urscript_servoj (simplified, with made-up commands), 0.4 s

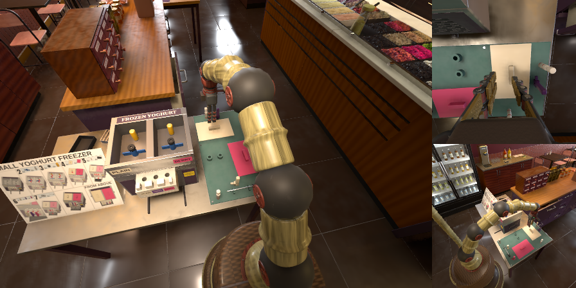R joints -4 35 22 64 0 60 -86, 747 56 151, -1 0 -100, 100 1 -1, 34. Torso joints 132. Base. Camera 51 177 887, 57 -12 -82, -21 -98 0
servoj([-0.0747, 0.6126, 0.3796, 1.1111, 0.0069, 1.0430, -1.5049])
rq_move(189)
set_torso([0.132])
set_base([0.000, 0.000, 0.0000])

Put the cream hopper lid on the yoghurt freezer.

servoj([-0.0415, 0.7445, 0.3941, 1.0367, 0.0030, 0.9609, -1.5335])
